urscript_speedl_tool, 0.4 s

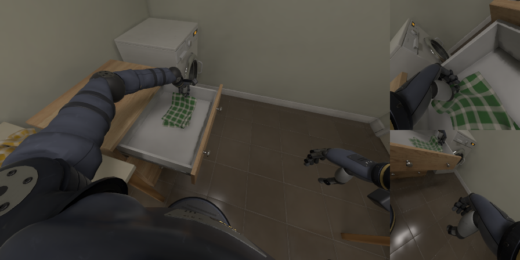R 390 419 132, 0 100 0, -22 0 98, 40, tips 14 19 124, 21 74 125, 4 75 125, -12 75 122, -28 77 109. L -60 562 661, -2 100 -6, -29 -6 -95, 0, tips 17 -46 121, 23 -61 126, 4 -60 125, -13 -55 122, -28 -56 110. Base. Head 18 55. Camera 1302, 0 82 57, 100 0 0

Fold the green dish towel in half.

speedl(in_tool([0.000, 0.000, 0.000, 0.00, 0.00, 0.00]), a=5) # right
rq_move(148) # right
set_thumb([0.000, 0.000, 0.000]) # right
set_index([0.000, 0.000, 0.000]) # right
set_middle([0.000, 0.000, 0.000]) # right
set_ring([0.000, 0.000, 0.000]) # right
set_little([0.000, 0.000, 0.000]) # right
speedl(in_tool([0.005, 0.051, -0.068, -0.01, 0.00, 0.02]), a=5) # left
rq_move(255) # left
set_thumb([0.000, 0.000, 0.000]) # left
set_index([0.000, 0.000, 0.000]) # left
set_middle([0.000, 0.000, 0.000]) # left
set_ring([0.000, 0.000, 0.000]) # left
set_little([0.000, 0.000, 0.000]) # left
set_base([0.000, 0.000, 0.000])
set_head([0.00, 0.00])
